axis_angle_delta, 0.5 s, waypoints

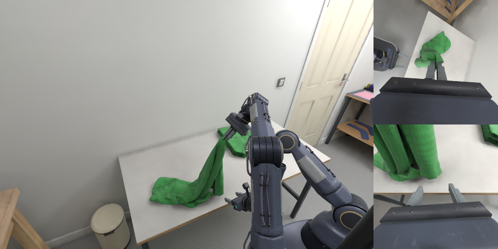R 430 37 105, 79 6 -61, 8 -100 0, 66. L 523 61 449, 18 52 -83, 91 23 34, 5. Base. Camera -78 530 1016, 77 -34 -55, -41 -91 -1

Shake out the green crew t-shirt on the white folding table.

right position: 0.7 2.8 0.0; rotation: -0.01 -0.15 -0.99 17.0; gripper: 5.8
left position: 0.0 0.0 0.0; rotation: 0.59 -0.79 0.19 0.1; gripper: 0.0
base: 0.0 0.0 0.0
